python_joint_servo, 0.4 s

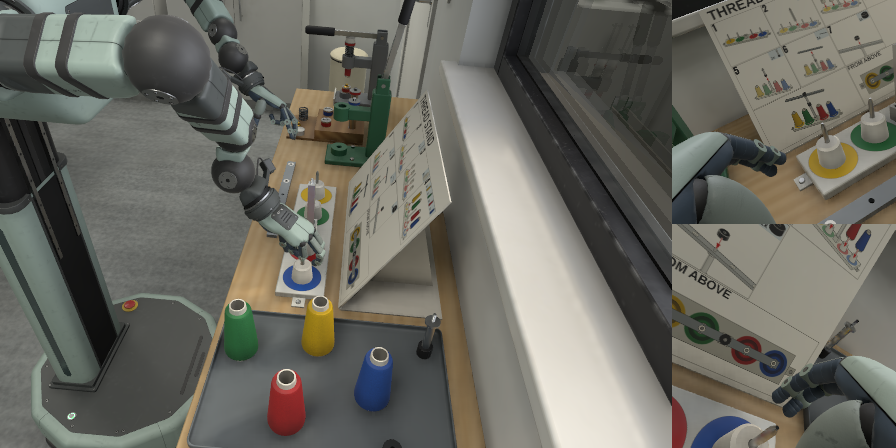R joints 104 18 41 112 51 44 28, 495 -139 838, 13 16 -98, 91 -40 5, 50, tips 12 8 105, 20 70 105, 5 70 106, -9 34 56. L joints 121 87 19 134 3 20 -65, 381 223 879, 6 -50 -86, -100 1 -7, 81, tips 13 11 103, 20 -89 104, 5 -89 105, -8 -34 56. Torso joints 756. Base. Camera 558 -787 1430, -1 78 -62, 100 6 7
right.servo_j([1.809, 0.309, 0.723, 1.962, 0.898, 0.770, 0.489])
right.gripper.move(0.050)
right.move_thumb(0.012, 0.008, 0.105)
right.move_index(0.020, 0.070, 0.105)
right.move_middle(0.005, 0.070, 0.106)
right.move_ring(-0.009, 0.034, 0.056)
left.servo_j([2.111, 1.517, 0.329, 2.333, 0.058, 0.357, -1.143])
left.gripper.move(0.081)
left.move_thumb(0.013, 0.011, 0.103)
left.move_index(0.020, -0.089, 0.104)
left.move_middle(0.005, -0.089, 0.105)
left.move_ring(-0.008, -0.034, 0.056)
torso.move(0.756)
base.move(0.000, 0.000, 0.000)

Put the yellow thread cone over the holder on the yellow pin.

right.servo_j([1.840, 0.320, 0.732, 1.989, 0.922, 0.757, 0.514])
right.move_thumb(0.012, 0.007, 0.105)
right.move_index(0.020, 0.072, 0.105)
right.move_middle(0.005, 0.071, 0.106)
left.servo_j([2.118, 1.525, 0.332, 2.333, 0.071, 0.354, -1.142])
left.move_thumb(0.013, 0.010, 0.103)
left.move_ring(-0.008, -0.033, 0.056)
